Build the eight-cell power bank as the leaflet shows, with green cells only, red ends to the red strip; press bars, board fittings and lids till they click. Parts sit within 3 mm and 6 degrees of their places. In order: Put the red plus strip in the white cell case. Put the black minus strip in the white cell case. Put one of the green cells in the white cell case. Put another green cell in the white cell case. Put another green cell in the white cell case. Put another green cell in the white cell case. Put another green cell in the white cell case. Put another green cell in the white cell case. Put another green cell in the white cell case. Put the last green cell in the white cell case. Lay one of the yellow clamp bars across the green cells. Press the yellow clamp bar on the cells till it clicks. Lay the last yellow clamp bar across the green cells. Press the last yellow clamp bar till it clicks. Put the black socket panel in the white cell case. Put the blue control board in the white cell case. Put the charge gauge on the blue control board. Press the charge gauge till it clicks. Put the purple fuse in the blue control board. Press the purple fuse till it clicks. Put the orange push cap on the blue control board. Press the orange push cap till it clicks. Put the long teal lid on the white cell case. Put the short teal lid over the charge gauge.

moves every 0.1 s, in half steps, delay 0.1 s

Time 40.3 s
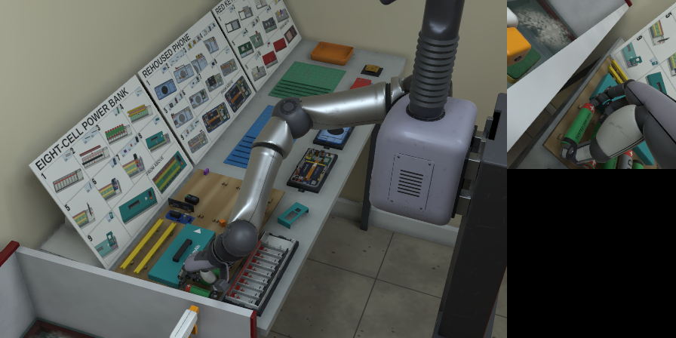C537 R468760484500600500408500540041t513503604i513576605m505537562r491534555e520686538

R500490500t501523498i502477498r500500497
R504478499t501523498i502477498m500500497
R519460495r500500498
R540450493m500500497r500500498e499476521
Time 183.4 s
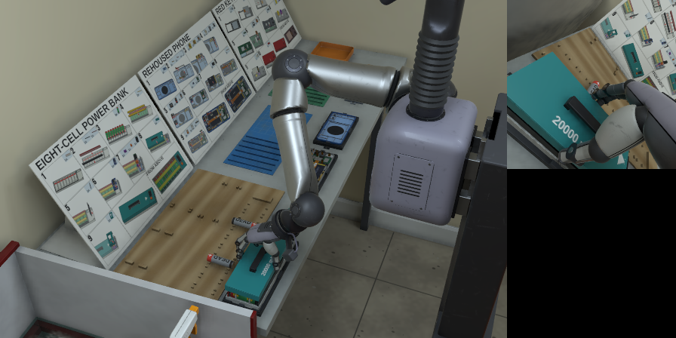C537 R501752496497600501408497540072t513498604i520583605m505583605r492536547e520661544

R504520495
R498518501
R494512502
R494508502499500498500
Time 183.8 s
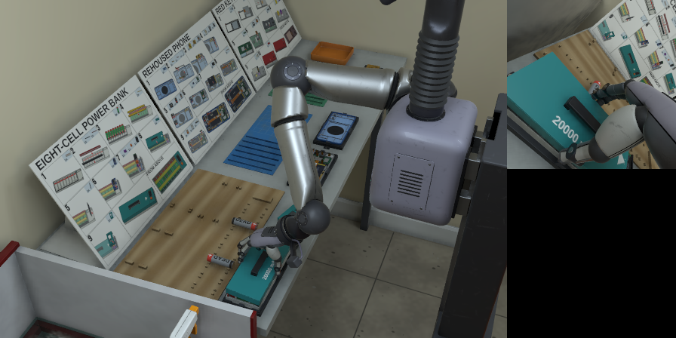C537 R501754495492600502409492541072t513498604i520583605m505583605r492536547e519663541

R494506502498500494500
R497508502494500489500
R497508502493500488500
R500508503494500489500
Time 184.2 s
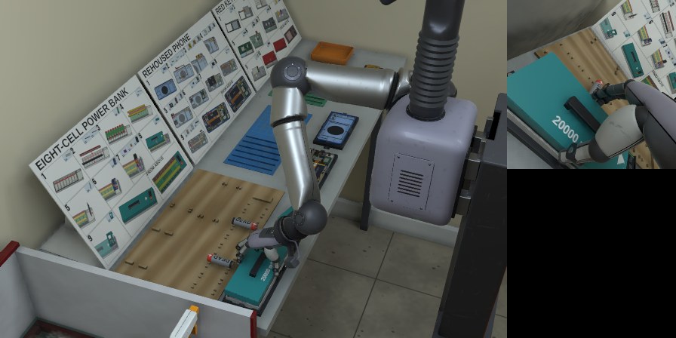C537 R501755496495600501409495541072t513498604i520583605m505583605r492536547e519664542

R502508503
R502510503
R501514502
R500516500
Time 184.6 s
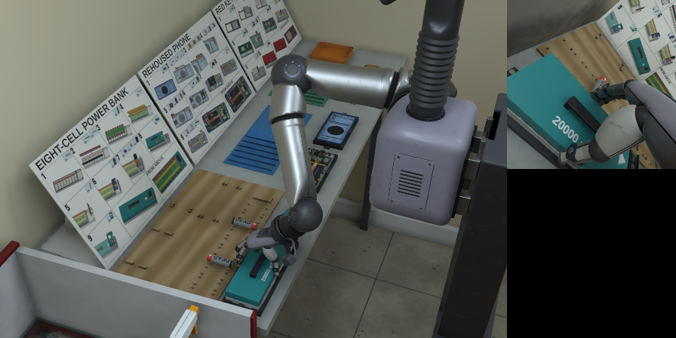C537 R501756496499600499409500541072t513498604i520583605m505583605r492536547e519664545

R500518500
R500522500
R500526500
hold
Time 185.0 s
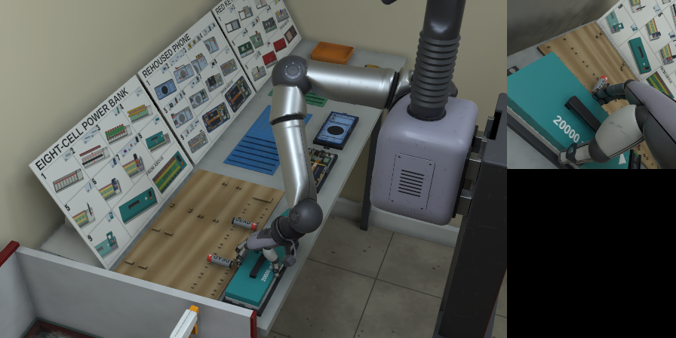C537 R501757496499600499409500541072t513498604i520582605m505583605r492536547e519664544

hold
R500516500
R500512500
R500506500
R500502500
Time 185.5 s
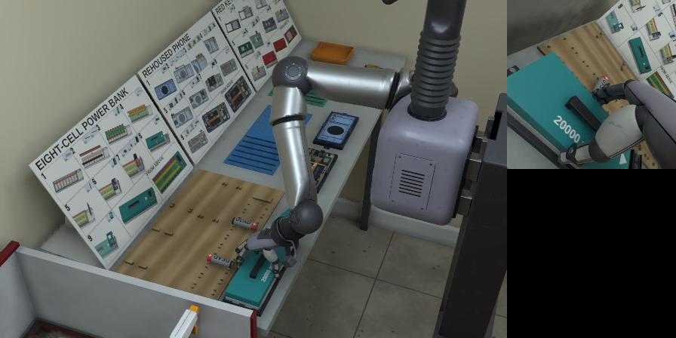C537 R501757496499600499409499541072t512498604i520582605m505583605r492536547e519665544

R500502500
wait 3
Rt501521500i500490501m500490500
Rt499500500i500499500m500499500
Rt500498500i500501500m500501500
Rt500497500i500502500m500502500
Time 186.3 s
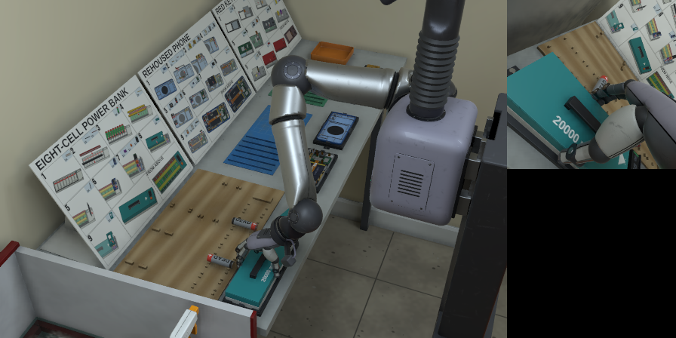C537 R501757496499600499409500541073t512497604i520583605m505583605r492536547e519664544

Rt500497500i500501501m500504500
Rt500495499i500505499m500506500r500499502
Rm500503500r500499504
Ri500502499r500500505
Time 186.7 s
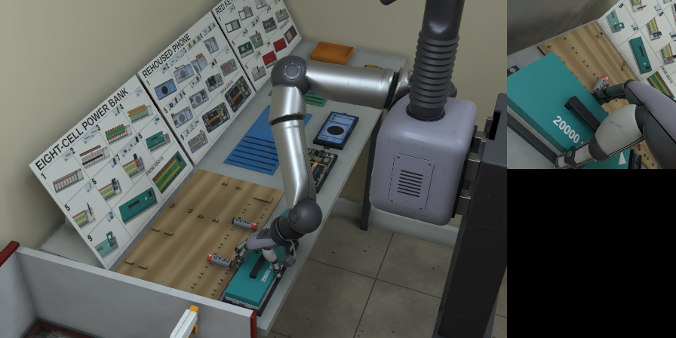C537 R501757496500600499409500541081t512493604i520587605m505587605r492536547e519664544

Rt500499500r500499505
Rr500499505
Ri500503499
hold
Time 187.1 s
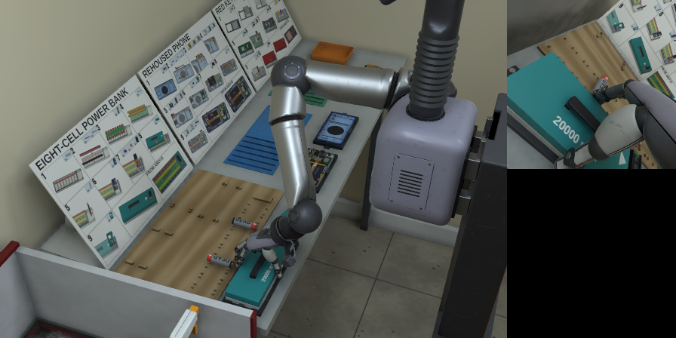C537 R501757496500600499409500541081t512490603i520587605m505589605r492534553e519664544

Rr500500501
Ri500501500
R500496500i500499500
R502486499e502494513
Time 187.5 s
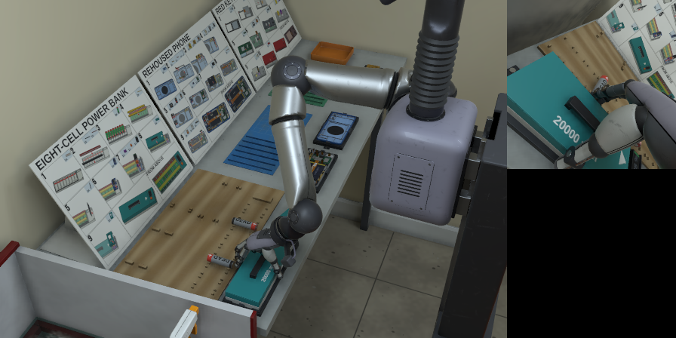C537 R501757496500600499409500541081t512490603i520589604m505589605r492534555e519664544

R502472503e505482516
R503456508
R509454526500486500500
R522464551502462499500
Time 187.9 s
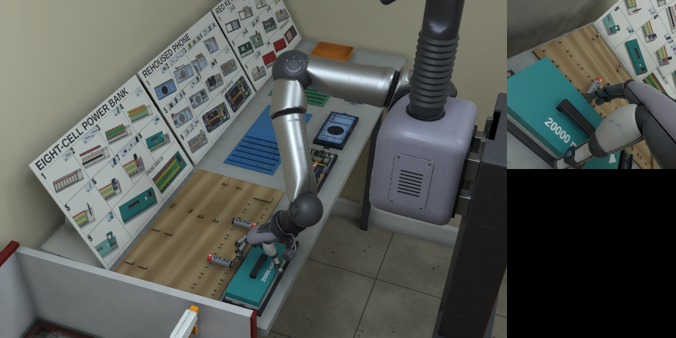C537 R501752497500600499409500540081t512490603i520588604m505589605r492534555e520662546

R532478581502440499500
R544490605502422499500
R551496617500412500500e590442632
R556498623500408500500e614448640
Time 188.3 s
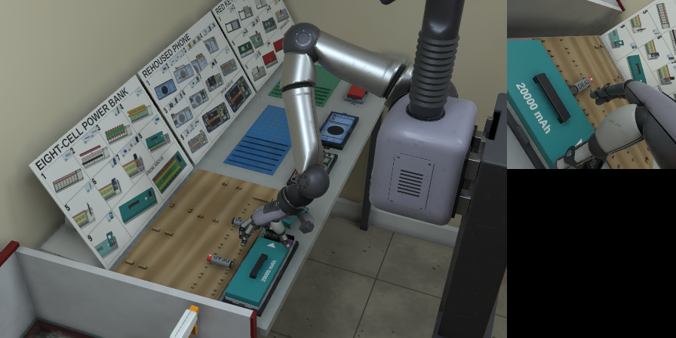C537 R506748510500600500400500510081t512490603i520588604m505589605r492534555e526652558

R559500624500408500500e631456636
R560500625502408499500e647464624
R558504619502404499500
R556510613502400499500
